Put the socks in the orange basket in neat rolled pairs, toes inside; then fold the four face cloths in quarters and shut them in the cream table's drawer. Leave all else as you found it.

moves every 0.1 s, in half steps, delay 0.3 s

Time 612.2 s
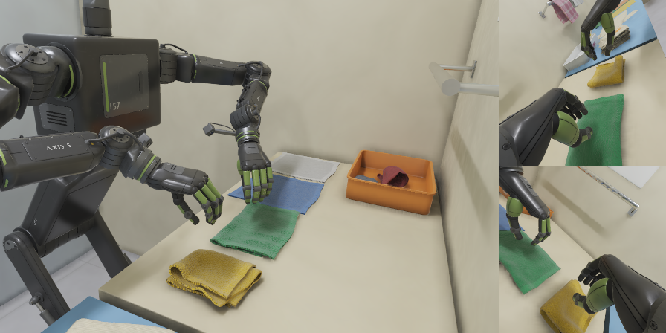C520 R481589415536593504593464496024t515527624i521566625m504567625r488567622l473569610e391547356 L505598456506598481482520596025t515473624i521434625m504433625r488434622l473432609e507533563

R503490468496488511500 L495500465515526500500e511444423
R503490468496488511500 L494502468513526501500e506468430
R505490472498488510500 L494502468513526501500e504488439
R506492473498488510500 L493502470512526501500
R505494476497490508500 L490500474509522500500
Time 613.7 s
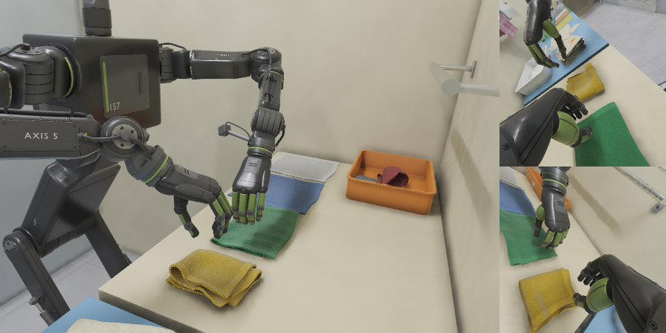C520 R484586397518598504596482520024t515527624i521566625m504567625r488567622l473569609e386533353 L503600438501600506530494595025t515473624i521434625m504433625r488434622l473432609e513521527

hold
L500498504
R498496505 L501498506
L501498506
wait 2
R499498503 L501498502500498500500t500501500i500498500m500498500r500497500l500497500
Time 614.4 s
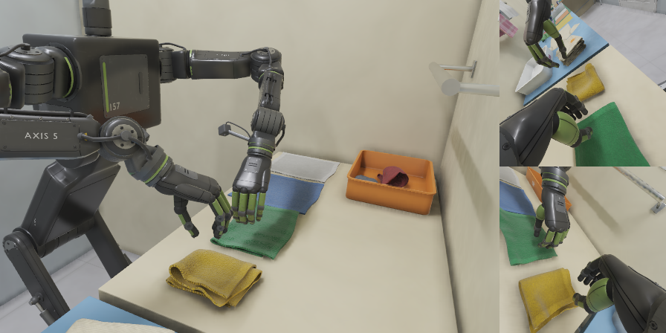C520 R484586397518598504596482520024t515527624i521566625m504567625r488567622l473569610e386533353 L503600438502600505530494595025t515473624i521434625m504433625r488434622l473432609e513521527

L503498501500494500500t500502500i500497500m500497500
L504498500499488498500l500497500
L505498498499484498500t500502500
L509500496500478500500e497478488
L514500496498472501500e496474486
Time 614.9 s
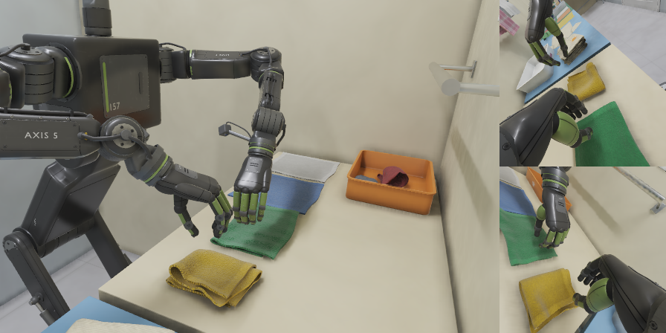C520 R484586397518598504596482520024t515527624i521566625m504567625r488567622l473569609e386533353 L504600438501600506527494596028t515474624i521432625m504431625r488431622l473429609e513521527

L515500495500470500500e495472485
L516500493500470500500
L516502493500468500500e496488482
L516502493500468500500e499500492
L516502493499468498500e500508489
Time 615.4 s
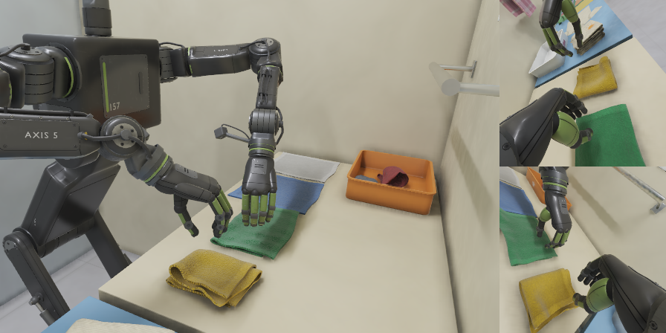C520 R484586397518598504596482520024t515527624i521566625m504567625r488567622l473569610e386533353 L507600436500600506504494600030t515476624i521431626m504431625r488431622l473428609e512514525

L516504493499468498500
L516504491500466500500
L516506491500466500500
L516504491499468498500
L516506491500468500500
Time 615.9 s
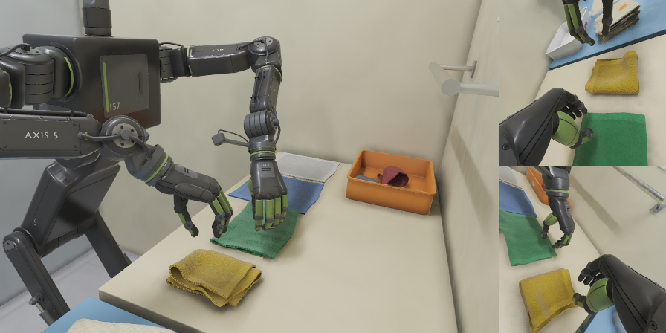C520 R484586397518598504596482520024t515527624i521566625m504567625r488567622l473569610e386533353 L512602433499600505472494596030t515476624i521431626m504431625r488431622l473428609e512514521

L516508491498470501500
L516512491500470500500
L517524490500470500500
L518534487499472498500
L516540491499476498500
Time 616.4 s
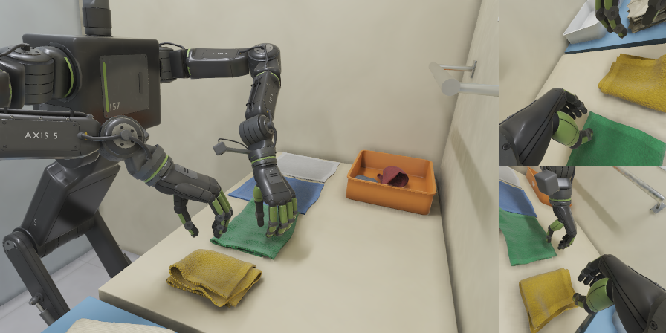C520 R484586397518598504596482520024t515527624i521566625m504567625r488567622l473569610e386533353 L517604430497600505446494584030t515476624i521431626m504431625r488431622l473428609e512519517

L509538496500480500500e496550486
L503534501500488500500
L499528503
L499516503
L499508503
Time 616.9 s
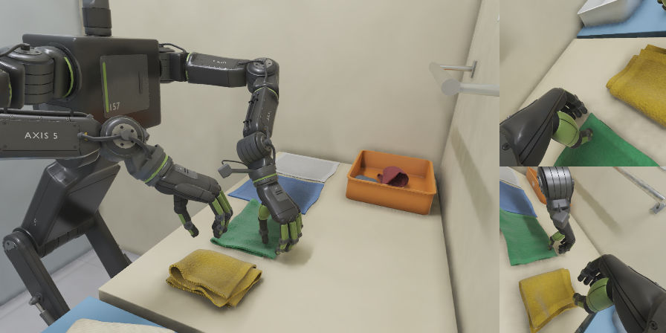C520 R484586397518598504596482520024t515527624i521566625m504567625r488567622l473569610e386533353 L520615428496600504430494571030t515476624i521431626m504431625r488431622l473428609e511530513

L499506503
L499506503
Lt501499500
hold
Lt501494500i500505500m500505500r500506500l500505500
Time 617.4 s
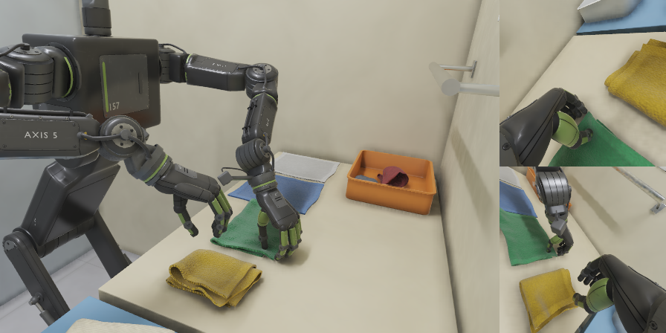C520 R484586397518598504596482520024t515527624i521566625m504567625r488567622l473569610e386533353 L520616428496600504430494571031t514477624i521431625m504431625r488431622l473428609e511532512

L495506509
L491504510497500499500i500506500m500505500r500506500l500505500
L493504510497500497500t501501500i500506500m500505500r500506500l500505500
L493504510i500506500m500505500r500506500l500506500
L493504510497500497500i500506500m500505500r500506500l500506500
L493504510i500506500m500505500r500506500l500506500
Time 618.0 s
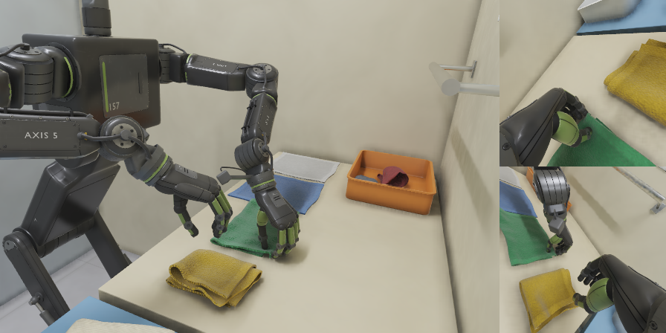C520 R484586397518598504596482520024t515527624i521566625m504567625r488567622l473569610e386533353 L520616429497600503430496571020t514472624i521438626m504437625r488438622l472435610e511532513

L491504510497500497500i500506500m500505500r500506500l500506500
L491504510i500507500m500505500r500506499l500506500
L493504510499500498500i500507499m500506500r500506499l500506500
L494504507499500498500i500506499m500506500r500505500l500506500
Li500504499m500506500
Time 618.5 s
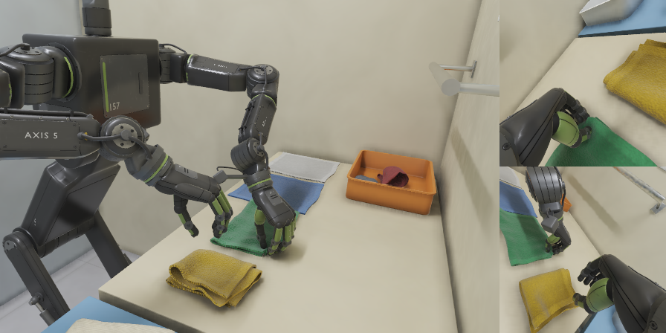C520 R484586397518598504596482520024t515527624i521566625m504567625r488567622l473569610e386533353 L518616430499600501430499571010t514471624i521447626m504445626r488448622l472445610e511533515

Lt501497500m500501499
L498504505t501489498i499505498m501502498
Lt502483496i499508497m501503498
Lt502482495i499509496m500504498
Lt502482495m500504498
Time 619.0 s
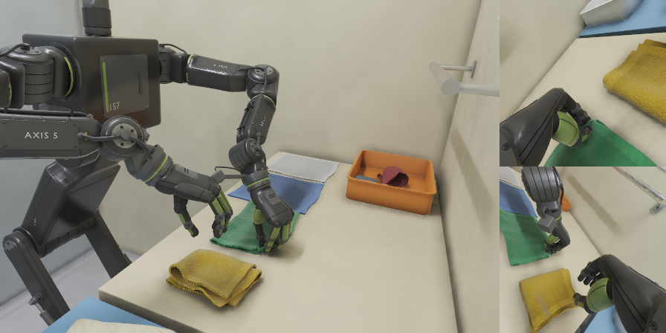C520 R484586397518598504596482520024t515527624i521566625m504567625r488567622l473569610e386533353 L518616430500600500429500571003t514470624i521453625m504451625r488453622l472451610e511533515

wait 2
Lt502483495i498511495
hold
L498500505
L496494506
L494484507499498498500m501504498
L491474509
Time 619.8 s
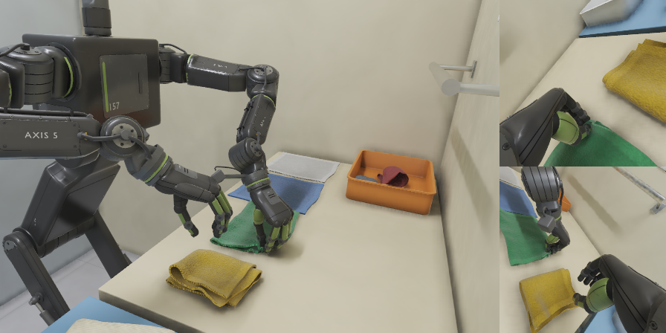C520 R484586397518598504596482520024t515527624i521566625m504567625r488567622l473569609e386533353 L518616430500600501429499571001t514467624i520451625m504452624r488453622l472451610e511533516

L489466509498496501500
L485462511500496500500m500505498e503472507
L481462511500496500500
R499498503 L476464511
L477466512500498500500
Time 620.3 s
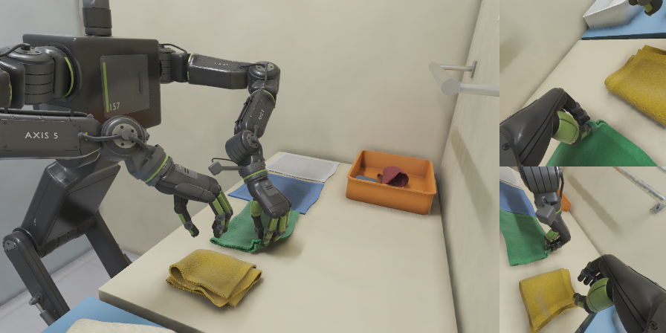C520 R484586397518598504596482520024t515527624i521566625m504567625r488567622l473569610e386533353 L516610432500600500428500569001t514467624i520450625m505452625r488453622l472451610e512529518

L475468513500496500500
L473470514
L470472516500498500500
L470474516500498500500
L470474516500498500500e498478496
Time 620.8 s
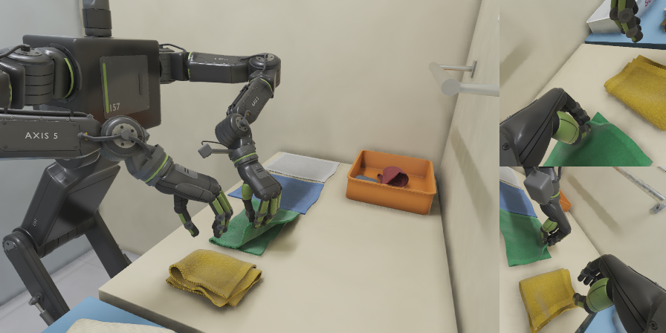C520 R484586397518598504596482520024t515527624i521566625m504567625r488567622l473569610e386533353 L509601434500600500426500567001t514467624i520451625m504452625r488453622l472451610e512524519

L470476516500498500500e498478496
L470478516500498500500e498488501
L466484517501496502500e499494498
L464482518
L469482514500498500500
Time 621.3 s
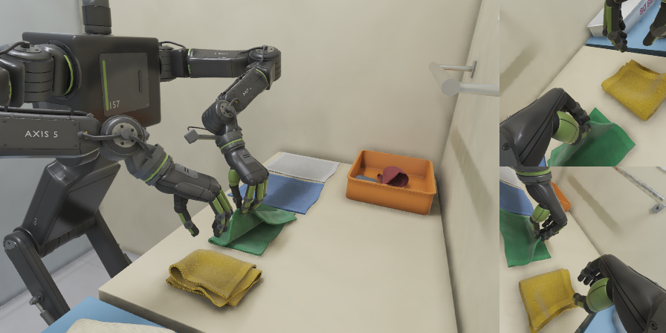C520 R484586397518598504596482520024t515527624i521566625m504567625r488567622l473569610e386532353 L502596438500600500424500565001t514467624i520451625m504452625r488453622l472451610e512520520

L475494513
L484492509
L490494507
L494496505
hold
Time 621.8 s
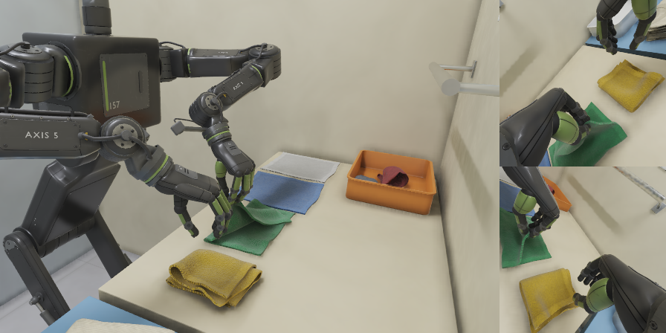C520 R484586397518598504596482520024t515527624i521566625m504567625r488567622l473569609e386532353 L495592441500600500423500564001t514467624i520451625m504452625r488453622l472451610e512518520

hold
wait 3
L500496500
hold
hold
hold
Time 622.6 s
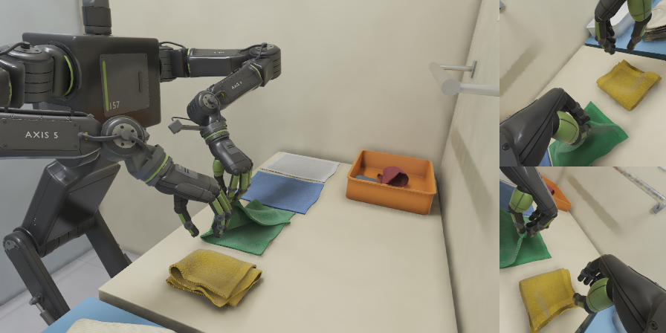C520 R484586397518598504596482520024t515527624i521566625m504567625r488567622l473569610e386532353 L494592441500600500423500564001t514467624i520451625m504452625r488453622l472451610e512518520

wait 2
L501500502
L504502500
L512506497
L517508494501500502500
L521512493503500503500
L525516491503502503500
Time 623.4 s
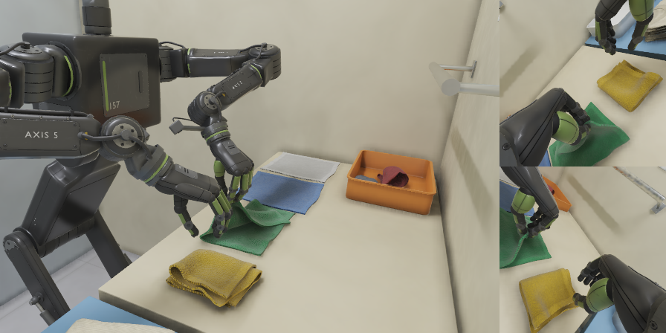C520 R484586397518598504596482520024t515527624i521566625m504567625r488567622l473569610e386532353 L495592440500600500423500564001t514467624i520451625m504452625r488453622l472451610e512518520

L525518491502502504500
L525518491502502504500
L523518492502502504500
L520520491503500503500e499506492
Re502502499 L521522493504500505500e500506489
